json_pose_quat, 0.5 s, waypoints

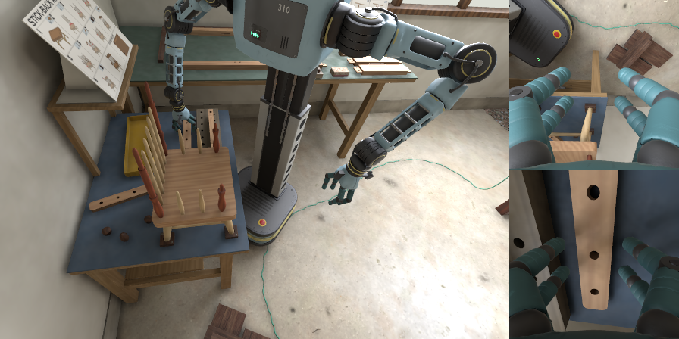R 122 -434 654, -9 9 -99, 68 -72 -13, 60, tips 19 -38 131, 19 38 131, -19 38 131, -19 -38 131. L 197 380 864, 15 -15 -98, 71 71 0, 50, tips 19 33 131, 19 -33 131, -19 -33 131, -19 33 131. Base. Camera 807 381 1595, -56 -30 -77, -56 82 9
{"right": {"position": [0.122, -0.434, 0.654], "rotation": [0.059, -0.927, -0.370, 0.023], "gripper": 0.060, "thumb": [0.019, -0.038, 0.131], "index": [0.019, 0.038, 0.131], "middle": [-0.019, 0.038, 0.131], "ring": [-0.019, -0.038, 0.131]}, "left": {"position": [0.197, 0.380, 0.864], "rotation": [0.096, 0.381, 0.919, -0.040], "gripper": 0.050, "thumb": [0.019, 0.033, 0.131], "index": [0.019, -0.033, 0.131], "middle": [-0.019, -0.033, 0.131], "ring": [-0.019, 0.033, 0.131]}, "base": [0.000, 0.000, 0.000]}

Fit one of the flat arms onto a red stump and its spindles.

{"right": {"position": [0.122, -0.434, 0.639], "rotation": [0.057, -0.927, -0.370, 0.023], "gripper": 0.053, "thumb": [0.019, -0.033, 0.131], "index": [0.019, 0.033, 0.131], "middle": [-0.019, 0.033, 0.131], "ring": [-0.019, -0.033, 0.131]}, "left": {"rotation": [0.096, 0.381, 0.919, -0.041], "gripper": 0.049}}
